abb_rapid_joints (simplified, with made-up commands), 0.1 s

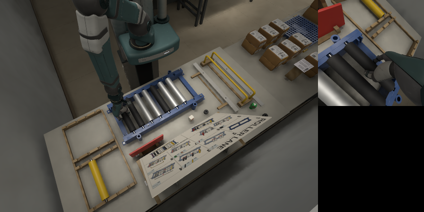R joints 45 38 135 -2 35, 317 -214 66, -2 50 -86, 20 -84 -50, 2, tips 25 49 122, 21 94 125, 5 38 63. Torso joints 742. Base. Camera 736 -172 902, -41 15 -90, 40 92 -3
MoveAbsJ [45.2,38.2,135.2,-2.1,34.6], v10, fine, tool0;
g_MoveTo 2.4;
Set_thumb [24.6,48.7,121.6];
Set_index [20.9,94.4,124.8];
Set_middle [5.3,37.8,62.6];
Set_torso [742.0];
Set_base [0.0,0.0,0.0];

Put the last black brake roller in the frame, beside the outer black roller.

MoveAbsJ [45.1,38.0,135.5,-2.3,34.7], v20, fine, tool0;
g_MoveTo 43.0;
Set_thumb [20.5,10.5,127.4];
Set_index [20.9,98.0,124.8];
Set_middle [5.3,45.7,65.7];
